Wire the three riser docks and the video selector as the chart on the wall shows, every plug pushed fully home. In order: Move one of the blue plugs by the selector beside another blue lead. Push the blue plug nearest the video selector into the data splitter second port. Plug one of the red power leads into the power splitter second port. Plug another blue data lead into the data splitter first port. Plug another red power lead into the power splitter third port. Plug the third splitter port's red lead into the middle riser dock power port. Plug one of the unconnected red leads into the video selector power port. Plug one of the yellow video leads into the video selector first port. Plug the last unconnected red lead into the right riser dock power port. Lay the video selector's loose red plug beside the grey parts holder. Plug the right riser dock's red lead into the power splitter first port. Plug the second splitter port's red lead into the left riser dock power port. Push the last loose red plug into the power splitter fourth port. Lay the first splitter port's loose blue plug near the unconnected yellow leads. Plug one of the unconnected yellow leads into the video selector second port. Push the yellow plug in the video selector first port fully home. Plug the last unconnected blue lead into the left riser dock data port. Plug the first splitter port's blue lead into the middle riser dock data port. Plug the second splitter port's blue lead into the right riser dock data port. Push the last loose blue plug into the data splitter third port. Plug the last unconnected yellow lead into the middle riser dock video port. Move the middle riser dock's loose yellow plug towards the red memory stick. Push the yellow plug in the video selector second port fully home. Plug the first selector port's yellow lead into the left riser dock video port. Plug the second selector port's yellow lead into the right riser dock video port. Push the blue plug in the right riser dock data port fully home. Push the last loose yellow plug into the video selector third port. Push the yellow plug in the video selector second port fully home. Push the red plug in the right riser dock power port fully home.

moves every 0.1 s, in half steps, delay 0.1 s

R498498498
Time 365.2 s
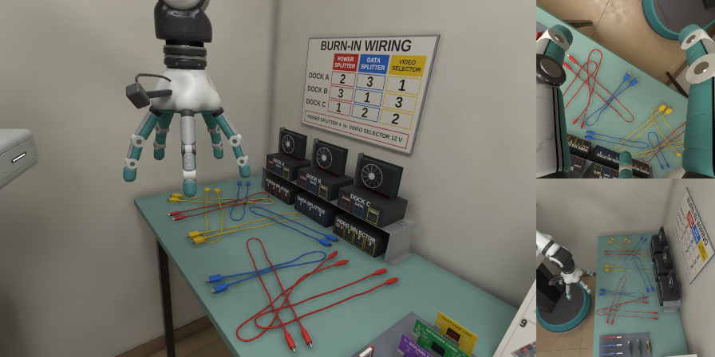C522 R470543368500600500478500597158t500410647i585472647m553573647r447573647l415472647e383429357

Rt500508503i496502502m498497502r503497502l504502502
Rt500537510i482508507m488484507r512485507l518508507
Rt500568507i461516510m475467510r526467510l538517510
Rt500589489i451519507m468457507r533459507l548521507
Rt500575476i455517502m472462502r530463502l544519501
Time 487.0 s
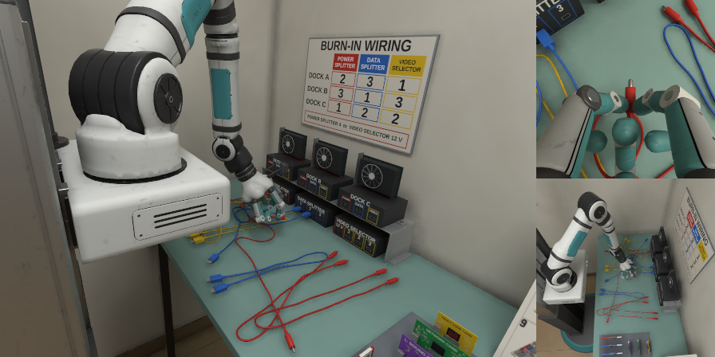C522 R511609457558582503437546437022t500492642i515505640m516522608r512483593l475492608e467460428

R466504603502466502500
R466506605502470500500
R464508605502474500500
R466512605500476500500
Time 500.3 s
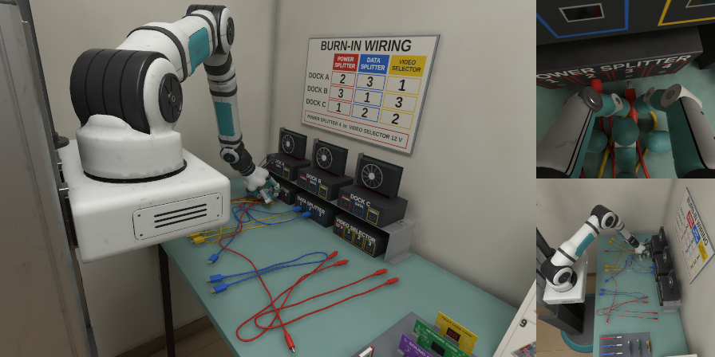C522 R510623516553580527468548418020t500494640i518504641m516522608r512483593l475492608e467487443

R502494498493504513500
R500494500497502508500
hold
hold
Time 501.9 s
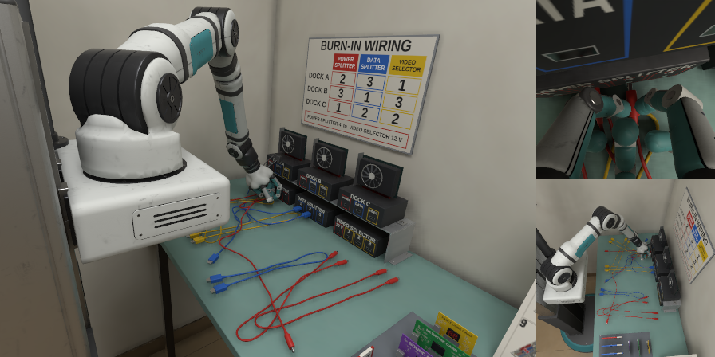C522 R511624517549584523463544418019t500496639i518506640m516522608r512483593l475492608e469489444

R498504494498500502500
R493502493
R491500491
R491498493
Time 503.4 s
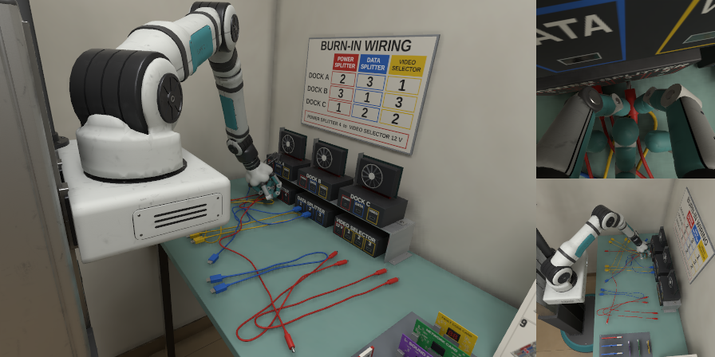C522 R511622516548585522461543418020t500495640i518504641m516522608r512483593l475492608e469486443

R504500502502500498500
R506502502502500496500
R506502502
R504498502
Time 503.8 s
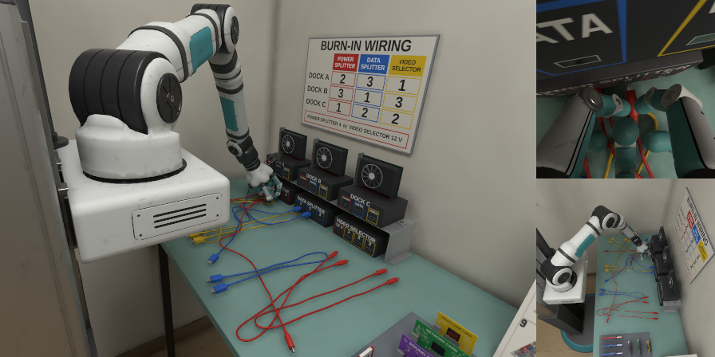C522 R511623517549584522462544419019t500496639i518505640m516522608r512483593l475492608e469488443

R504496502502500500500
hold
hold
R500494498500500502500
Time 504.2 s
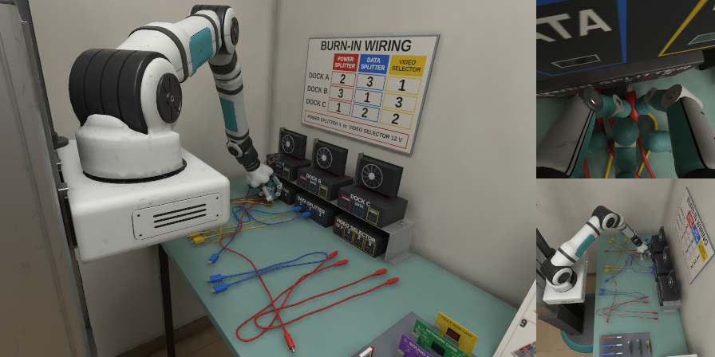C522 R511623517549584523462544419019t500496639i518505640m516522608r512483593l475492608e469488443

R496490494498500502500
R491492493
R489496491
hold
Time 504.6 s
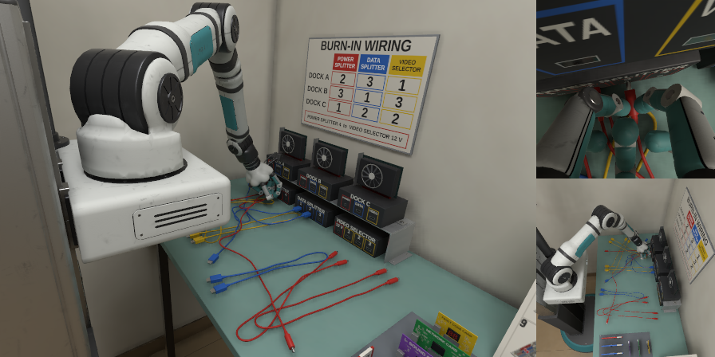C522 R510622516548585522461543418020t500495640i518504641m516522608r512483593l475492608e468486443

hold
hold
R502502502
R506504506500502500500
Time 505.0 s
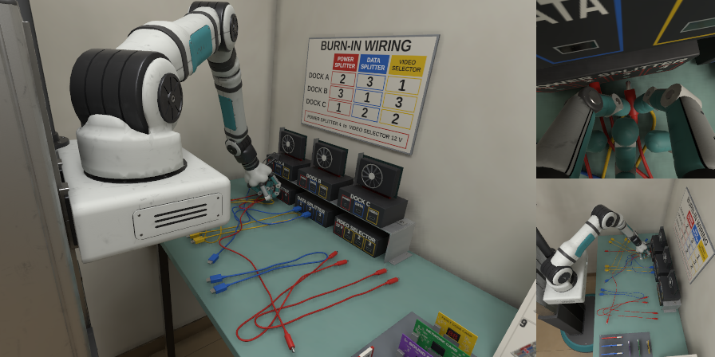C522 R510622516548585522461543418020t500495640i518504641m516522608r512483593l475492608e468486443

R508504503
R506498502
R504496500
R504496502504500498500
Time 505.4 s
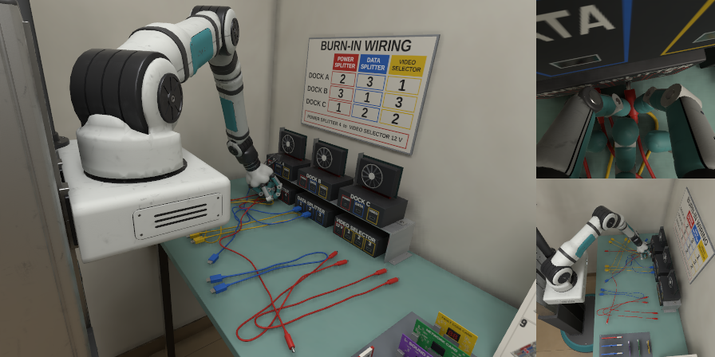C522 R511623517548585521460543419020t500495640i518504641m516522608r512483593l475492608e469488443

hold
hold
hold
R498496496498500500500
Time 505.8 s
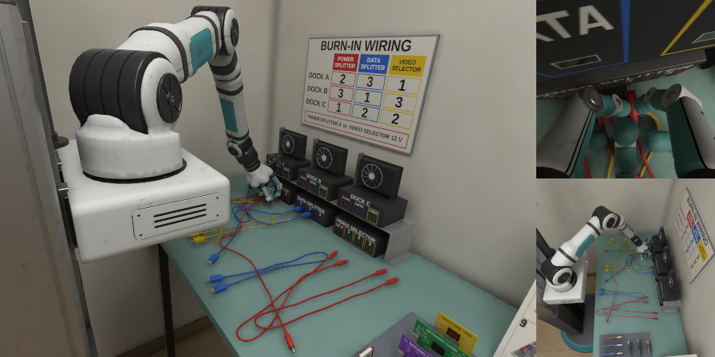C522 R511623517549584522461544419019t500496639i518504640m516522608r512483593l475492608e469488443

R493496493498500502500
R489496491
R489496491
R493496493
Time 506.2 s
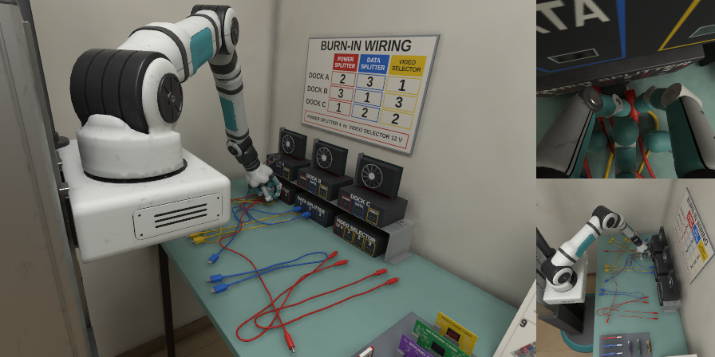C522 R510623516548585521460543419019t500495640i518503641m516522608r512483593l475492608e468487443

hold
hold
hold
R502504500500504500500
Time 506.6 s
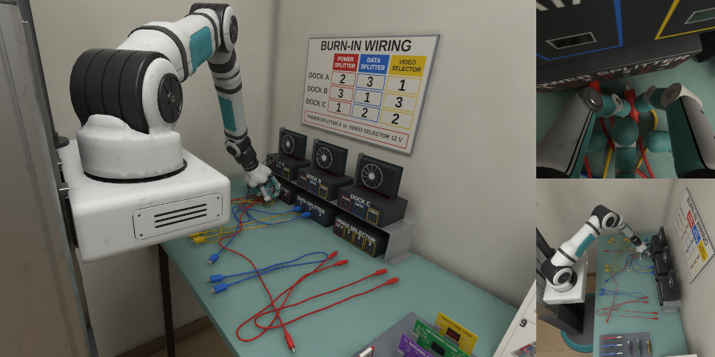C522 R510623516548585521460543419019t500495640i518503641m516522608r512483593l475492608e468487443

R506508502500506500500
R508506503
R508500503500502498500
R506498502
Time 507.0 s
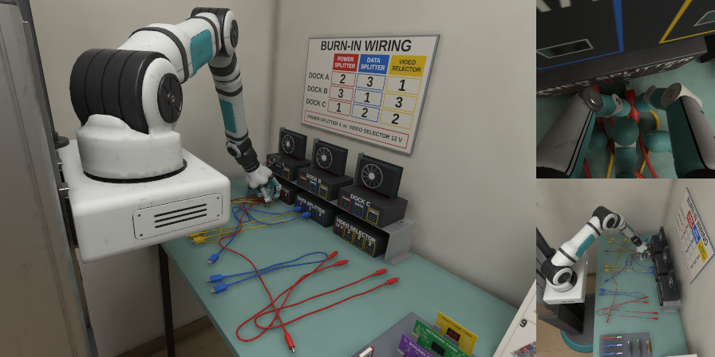C522 R511624517549585520458543420019t500495640i518503641m516522608r512483593l475492608e468489444

R504496502
R504492502502500498500
R506490504504500498500
hold
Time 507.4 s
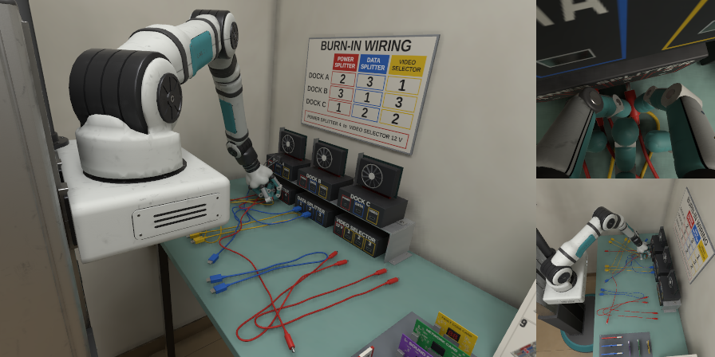C522 R511624517550584520458543420019t500496639i519504641m516522608r512483593l475492608e468490444

hold
hold
R500498498500500500500
R496500494498500502500
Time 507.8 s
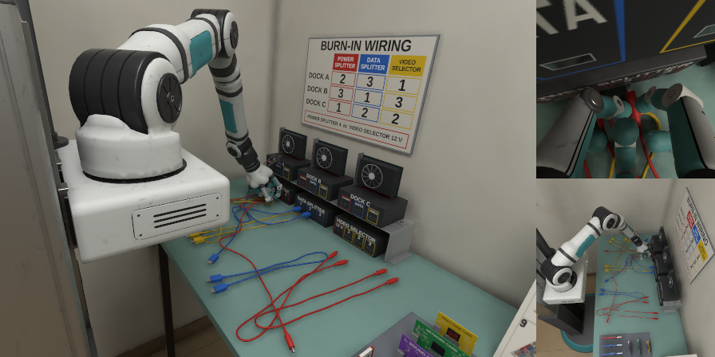C522 R511624517550584520458544421018t500497639i519504641m516522608r512483593l475492608e468490444

R491500493
R489498491
hold
hold
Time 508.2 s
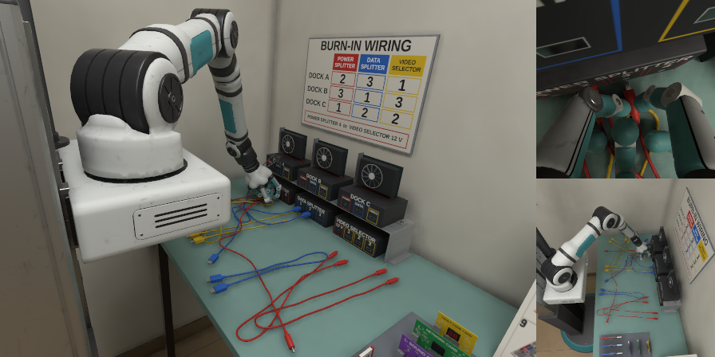C522 R510624516549585519458543420019t500495640i519502641m516522608r512483593l475492608e468489444

hold
R502488500500504500500
R504482502500508500500
R504486504
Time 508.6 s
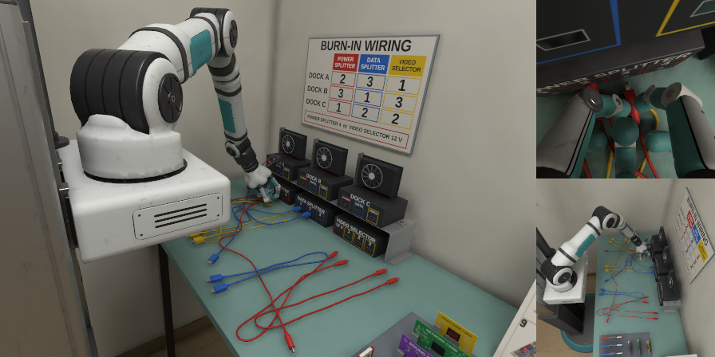C522 R510623516550585518456543421019t500495640i519502641m516522608r512483593l475492608e468488444

R506494502500502500500
R506496502
R504498500
R504500502502500498500
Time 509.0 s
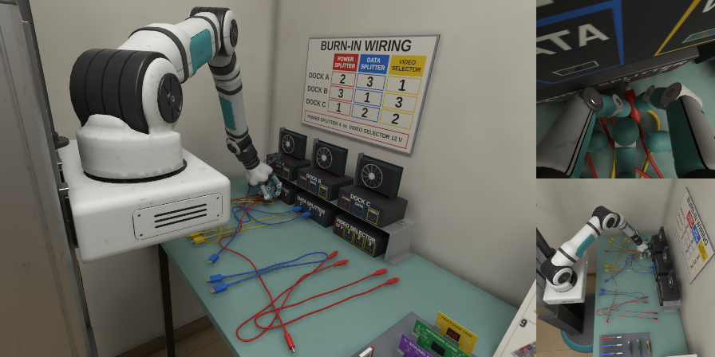C522 R511622517550585517454542422019t500496639i519503641m516522608r512483593l475492608e468489444

R506502502504500496500
R504500502
hold
hold
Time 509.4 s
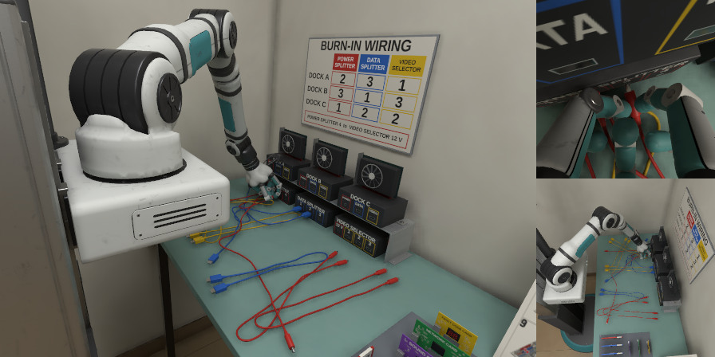C522 R511623517551584518455544422018t500497639i519504641m516522608r512483593l475492608e468490444

R500494498500500502500
R496492494498500504500
R493494491
R491496491
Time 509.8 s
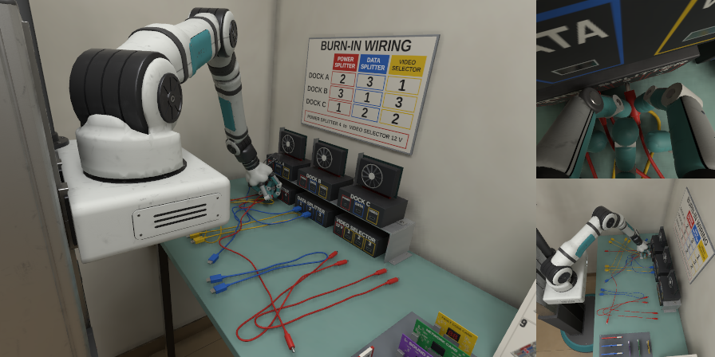C522 R511622517550585517454543422019t500495640i519502641m516522608r512483593l475492608e468488444

R491496493
hold
hold
hold
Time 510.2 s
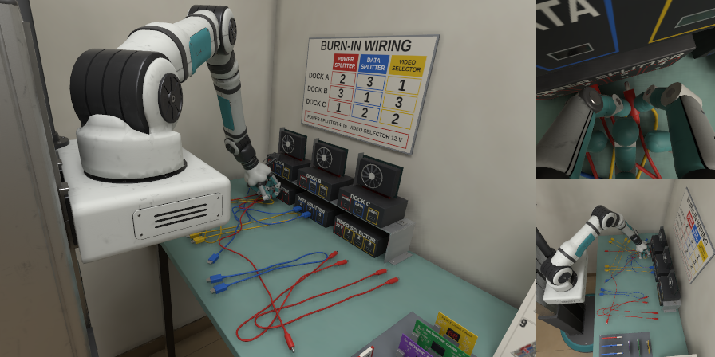C522 R510622516550585517454543422019t500495640i519502641m516522608r512483593l475492608e467488444

R502508500
R506518502500502498500
R508514501
R506502502
